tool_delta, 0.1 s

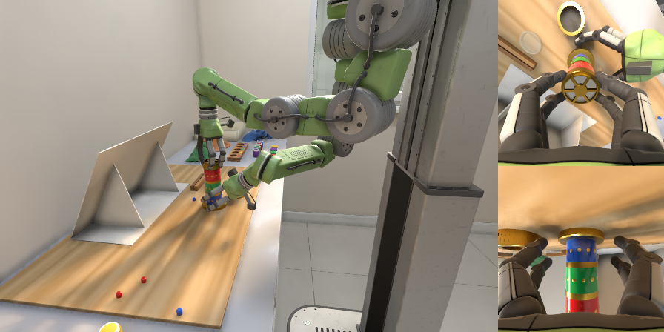R -110 414 826, -61 61 50, -63 1 -78, 100, tips 19 -58 146, 18 58 147, -18 58 147, -18 -58 147. L -130 293 842, 0 100 0, 53 0 -85, 39, tips 19 27 146, 18 -28 146, -18 -29 146, -18 28 146. Base. Camera 1260, -1 34 94, 100 2 0

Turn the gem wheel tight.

R492500523500500500500t500500500i500500500m500500500r500500500 L500501504499500500485t499473489i502539483m502539483r502462482 B500500500
